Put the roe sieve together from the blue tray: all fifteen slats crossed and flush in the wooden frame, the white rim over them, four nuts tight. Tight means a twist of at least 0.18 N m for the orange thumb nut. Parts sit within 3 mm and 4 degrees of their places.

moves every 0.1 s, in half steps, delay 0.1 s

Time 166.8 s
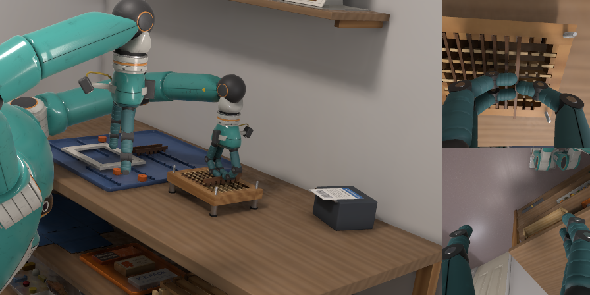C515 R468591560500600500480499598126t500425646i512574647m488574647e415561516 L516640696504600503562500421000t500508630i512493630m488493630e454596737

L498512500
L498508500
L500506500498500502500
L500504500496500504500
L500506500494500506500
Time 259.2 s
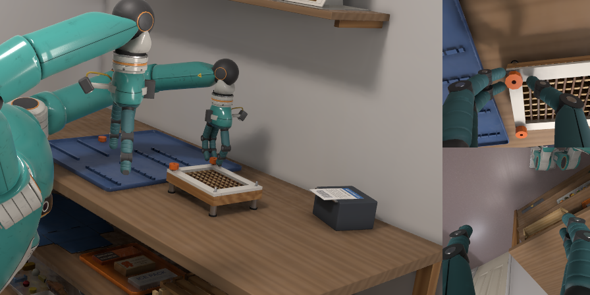C515 R468591560500600500480499598126t500425646i512574647m488574647e415561516 L510636729500600499557500418030t500524646i512477647m488477646e441597750

L500500502502394500500e500490498
L500500502500392500500
L500498504500392500500
L500500504500394500500
L498500502500394500500
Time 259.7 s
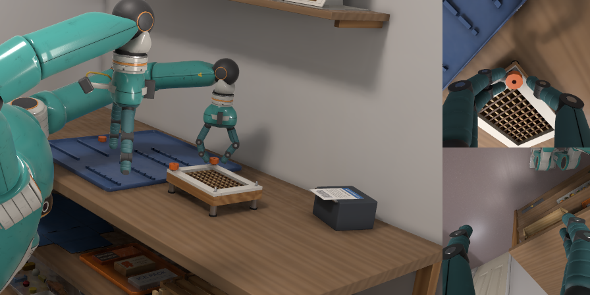C515 R468591560500600500480499598126t500425646i512574647m488574647e415561516 L511636730500600500600500505030t500524646i512477647m488477646e441595750

L498500502500394500500
L498500502500394500500e496490500
L496500502500392500500
L496500502500394500500
L498500500500394500500
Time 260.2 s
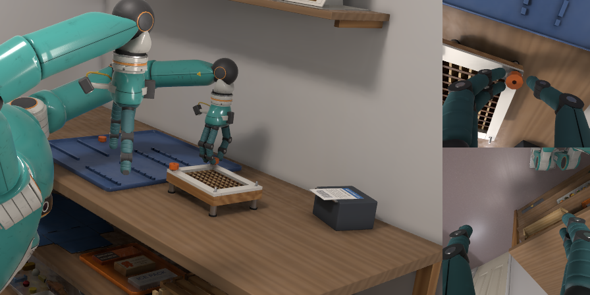C515 R468591560500600500480499598126t500425646i512574647m488574647e415561516 L510636730500600500549500587030t500524646i512477647m488477646e440594750

L498500498500394500500
L498500498500392500500
L498500498500392500500t500495500i500504500m500504500e494490500
L498500498500392500500i500505500m500505500
L498500498500402500500t500495500
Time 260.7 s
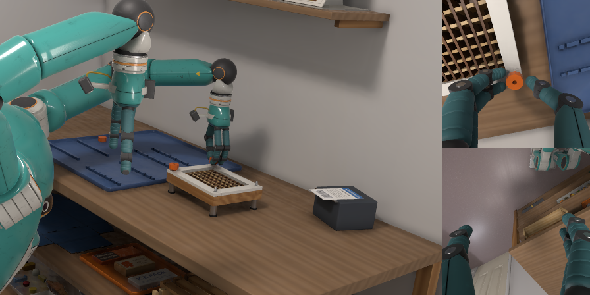C515 R468591560500600500480499598126t500425646i512574647m488574647e415561516 L509636730500600500452500588026t500522646i512478647m488478646e439593750

L498500500500442500500t500495500i500505500m500505500
Lt500495500i500505500m500505500
L500500500t500499500i500505500m500500499
Lt500493497i500504498m500506498
Lt500481491i500513494m500515494
Lt500471484i500521490m500523490
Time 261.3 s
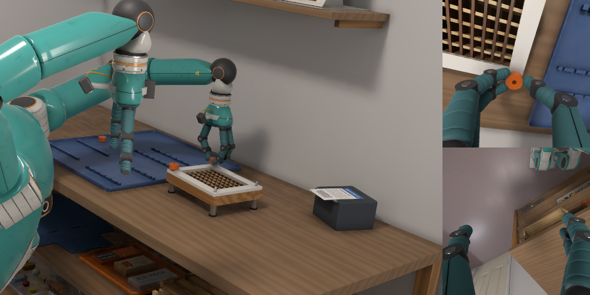C515 R468591560500600500480499598126t500425646i512574647m488574647e415561516 L509636730500600500425500566017t500517646i512483647m488481646e438592750

L500500500500508500500t500477488i500517493m500519493
L500498500500546500500t500477489
L502498502500586500500t500477489i500517493m500519493
L502498502500604500500t500476488i500518493m500520492
L502498502500608500500t500475487i500519492m500521492
